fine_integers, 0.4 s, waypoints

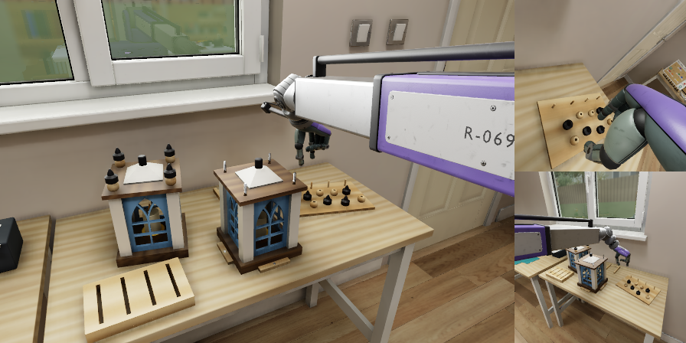R 815 -147 175, -1 -1 -100, 44 -90 0, 20, tips 15 20 122, 15 75 123, 7 36 85, -8 31 78, -18 32 70. Base. Camera 88 312 550, 82 -35 -44, -39 -92 1
81538,-14746,17521,30575,7053,-118,2011,1516,2030,12218,1483,7470,12303,653,3612,8530,-829,3103,7781,-1843,3223,7014,0,0,0

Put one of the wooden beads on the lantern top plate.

85927,-23354,5689,28829,12573,62,2051,1518,2005,12219,1468,7456,12301,645,3630,8669,-903,3135,7714,-1761,3216,7015,11,-10,-1
